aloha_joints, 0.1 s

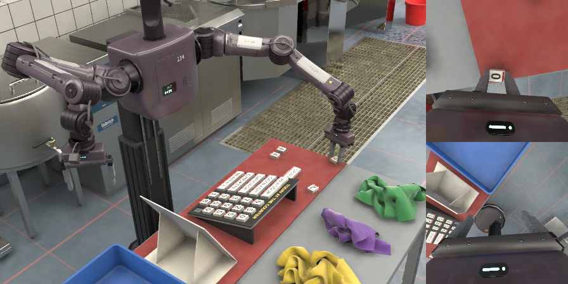R joints 31 127 -30 116 -82 31 -37, 290 -501 318, 0 0 -100, -68 -73 0, 110. L joints 85 38 -123 44 -60 30 1, 576 409 29, -3 -14 -99, -98 21 0, 33. Torso joints 782. Base. Camera 1336 -1087 1145, -58 61 -53, 75 66 -6
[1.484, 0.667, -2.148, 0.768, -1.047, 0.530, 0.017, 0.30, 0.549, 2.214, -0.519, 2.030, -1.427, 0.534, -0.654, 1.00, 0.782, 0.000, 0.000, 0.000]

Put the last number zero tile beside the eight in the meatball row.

[1.532, 0.700, -2.135, 0.832, -1.083, 0.504, 0.022, 0.22, 0.551, 2.214, -0.521, 2.031, -1.427, 0.534, -0.654, 1.00, 0.782, 0.000, 0.000, 0.000]
